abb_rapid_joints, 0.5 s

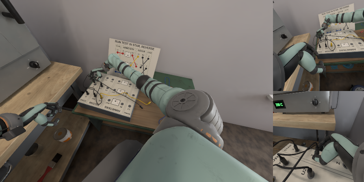R joints 53 34 -13 49 119 -89 8, 610 -205 114, -35 64 -68, 88 47 0, 2, tips 15 28 90, 15 49 92, 6 38 53. L joints 49 39 -32 125 87 -91 76, 416 19 225, -25 -40 -88, -85 53 0, 11, tips 14 -22 90, 14 -57 92, 6 -36 62. Torso joints 216. Base. Head -46 46. Camera 130 -59 607, 36 -50 -79, -71 -69 12
T_ROB_R: MoveAbsJ [52.6,33.8,-13.0,48.7,119.0,-88.6,7.9], vmax, fine, tool0;
T_ROB_R: g_MoveTo 2.4;
T_ROB_R: Set_thumb [15.3,28.1,89.9];
T_ROB_R: Set_index [15.2,48.5,91.9];
T_ROB_R: Set_middle [5.6,37.7,52.7];
T_ROB_L: MoveAbsJ [48.6,39.0,-32.2,125.3,86.9,-90.8,75.9], vmax, fine, tool0;
T_ROB_L: g_MoveTo 11.4;
T_ROB_L: Set_thumb [14.1,-22.5,90.3];
T_ROB_L: Set_index [14.3,-56.5,91.5];
T_ROB_L: Set_middle [5.5,-36.5,62.5];
Set_torso [216.3];
Set_base [0.0,0.0,0.0];
Set_head [-46.4,46.0];

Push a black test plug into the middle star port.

T_ROB_R: MoveAbsJ [52.6,33.0,-12.9,47.1,118.4,-88.0,5.9], vmax, fine, tool0;
T_ROB_R: g_MoveTo 0.0;
T_ROB_R: Set_thumb [16.0,32.4,88.0];
T_ROB_R: Set_index [15.9,44.4,89.6];
T_ROB_R: Set_middle [5.6,37.0,53.3];
T_ROB_L: g_MoveTo 11.3;
T_ROB_L: Set_thumb [14.5,-22.1,90.0];
T_ROB_L: Set_index [13.9,-56.4,91.5];
T_ROB_L: Set_middle [5.5,-36.5,62.6];
Set_head [-46.3,45.9];
